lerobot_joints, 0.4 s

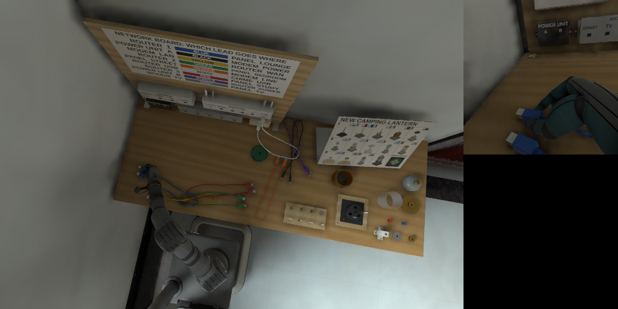R joints -49 44 4 109 32 -36 45, 429 422 19, 18 75 -64, 97 -23 0, 4, tips 13 28 103, 13 50 104, 6 37 55. Torso joints 505. Base. Camera 321 -19 1356, 19 2 -98, 18 -98 1
{"j1.pos": -48.8, "j2.pos": 43.8, "j3.pos": 3.7, "j4.pos": 109.3, "j5.pos": 31.6, "j6.pos": -35.7, "j7.pos": 44.7, "grip.pos": 4, "thumb_x.pos": 13.0, "thumb_y.pos": 27.6, "thumb_z.pos": 103.4, "index_x.pos": 13.2, "index_y.pos": 50.4, "index_z.pos": 104.4, "middle_x.pos": 5.6, "middle_y.pos": 37.0, "middle_z.pos": 55.3, "t1.pos": 505.5, "forward.pos": 0.0, "left.pos": 0.0, "turn_left.pos": 0.0}

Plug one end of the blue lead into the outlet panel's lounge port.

{"j1.pos": -50.0, "j2.pos": 34.7, "j3.pos": -1.5, "j4.pos": 113.8, "j5.pos": 47.5, "j6.pos": -33.4, "j7.pos": 37.4, "grip.pos": 0, "thumb_x.pos": 14.7, "thumb_y.pos": 44.2, "thumb_z.pos": 97.0, "index_x.pos": 16.0, "index_y.pos": 34.9, "index_z.pos": 98.1, "middle_x.pos": 5.7, "middle_y.pos": 38.1, "middle_z.pos": 52.1, "t1.pos": 505.5, "forward.pos": 0.0, "left.pos": 0.1, "turn_left.pos": 0.0}
